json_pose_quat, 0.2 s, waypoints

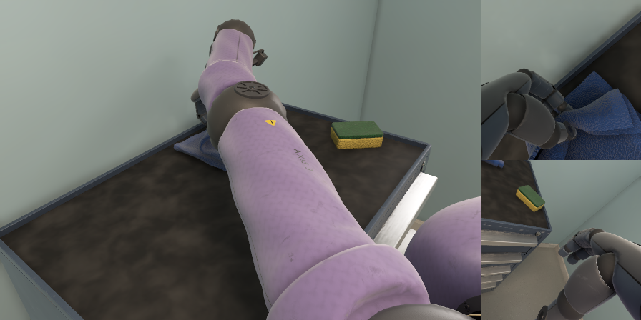R 372 -133 162, 0 0 -100, 100 0 0, 83, tips 17 -11 104, 26 92 107, 7 92 107. L 731 329 40, -12 -12 -99, -67 -72 17, 4, tips 17 -27 107, 26 -47 107, 7 -47 107. Camera -2 353 407, 84 -8 -53, -11 -99 -2
{"right": {"position": [0.372, -0.133, 0.162], "rotation": [0.001, -0.707, -0.707, 0.001], "gripper": 0.083, "thumb": [0.017, -0.011, 0.104], "index": [0.026, 0.092, 0.107], "middle": [0.007, 0.092, 0.107]}, "left": {"position": [0.731, 0.329, 0.040], "rotation": [0.079, 0.926, -0.366, -0.034], "gripper": 0.004, "thumb": [0.017, -0.027, 0.107], "index": [0.026, -0.047, 0.107], "middle": [0.007, -0.047, 0.107]}}

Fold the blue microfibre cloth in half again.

{"right": {"rotation": [0.000, -0.707, -0.707, 0.001]}, "left": {"gripper": 0.030, "thumb": [0.017, -0.015, 0.106], "index": [0.026, -0.065, 0.106], "middle": [0.007, -0.062, 0.106]}}
